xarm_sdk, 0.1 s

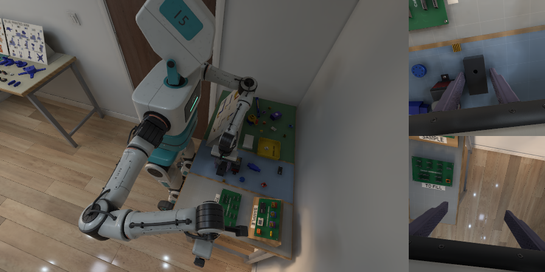R 358 -483 263, 0 0 -100, 0 -100 0, 128. L 332 -72 24, 0 0 -100, -100 2 0, 56. Base. Camera 368 -598 971, -16 59 -79, 95 30 3
right.set_servo_cartesian([358.0, -482.9, 263.1, 180.0, 0.0, 0.0])
right.set_gripper_position(850)
left.set_servo_cartesian([332.0, -71.8, 24.2, 180.0, 0.2, -91.1])
left.set_gripper_position(375)
base.move(0.0, 0.0, 0.0)

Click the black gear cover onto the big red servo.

left.set_servo_cartesian([332.0, -71.9, 24.3, 180.1, 0.2, -91.1])
left.set_gripper_position(122)
